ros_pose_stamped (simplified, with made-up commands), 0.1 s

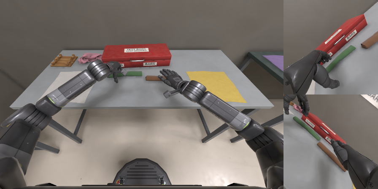R 527 -149 933, 36 10 -93, 89 25 38, 30, tips 56 103 74, 27 143 97, 5 153 102, -18 145 98, -40 123 85. L 607 149 959, 30 -4 -95, -95 11 -31, 77, tips 15 -1 124, 21 -93 125, 4 -93 125, -13 -93 122, -28 -95 107. Base. Head 0 49. Camera 84 1 1396, 64 0 -77, 0 -100 0
right_pose: {position: {x: 0.5269, y: -0.1488, z: 0.9326}, orientation: {x: 0.593, y: 0.782, z: 0.155, w: 0.116}}
right_gripper: {position: 0.0299}
right_thumb: {thumb_x: 0.0557, thumb_y: 0.1035, thumb_z: 0.0744}
right_index: {index_x: 0.0270, index_y: 0.1433, index_z: 0.0970}
right_middle: {middle_x: 0.0047, middle_y: 0.1535, middle_z: 0.1017}
right_ring: {ring_x: -0.0175, ring_y: 0.1445, ring_z: 0.0979}
right_little: {little_x: -0.0395, little_y: 0.1232, little_z: 0.0850}
left_pose: {position: {x: 0.6067, y: 0.1492, z: 0.9586}, orientation: {x: -0.657, y: 0.738, z: -0.116, w: 0.102}}
left_gripper: {position: 0.0773}
left_thumb: {thumb_x: 0.0149, thumb_y: -0.0005, thumb_z: 0.1241}
left_index: {index_x: 0.0210, index_y: -0.0928, index_z: 0.1253}
left_middle: {middle_x: 0.0037, middle_y: -0.0927, middle_z: 0.1253}
left_ring: {ring_x: -0.0128, ring_y: -0.0934, ring_z: 0.1216}
left_little: {little_x: -0.0279, little_y: -0.0947, little_z: 0.1071}
base: {forward: 0.0000, left: 0.0000, turn_left: 0.000}
head: {pan: 0.000, tilt: 0.849}

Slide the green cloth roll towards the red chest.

right_pose: {position: {x: 0.5276, y: -0.1490, z: 0.9322}, orientation: {x: 0.593, y: 0.782, z: 0.154, w: 0.115}}
right_gripper: {position: 0.0301}
right_thumb: {thumb_x: 0.0557, thumb_y: 0.1034, thumb_z: 0.0745}
right_index: {index_x: 0.0271, index_y: 0.1433, index_z: 0.0970}
right_middle: {middle_x: 0.0047, middle_y: 0.1538, middle_z: 0.1010}
right_ring: {ring_x: -0.0176, ring_y: 0.1451, ring_z: 0.0976}
right_little: {little_x: -0.0403, little_y: 0.1233, little_z: 0.0855}
left_pose: {position: {x: 0.5967, y: 0.1512, z: 0.9605}, orientation: {x: -0.650, y: 0.743, z: -0.119, w: 0.104}}
left_gripper: {position: 0.0825}
left_thumb: {thumb_x: 0.0149, thumb_y: 0.0019, thumb_z: 0.1241}
left_index: {index_x: 0.0209, index_y: -0.0957, index_z: 0.1252}
left_middle: {middle_x: 0.0037, middle_y: -0.0957, middle_z: 0.1253}
left_ring: {ring_x: -0.0127, ring_y: -0.0963, ring_z: 0.1216}
left_little: {little_x: -0.0279, little_y: -0.0973, little_z: 0.1060}
base: {forward: -0.0001, left: -0.0001, turn_left: 0.000}
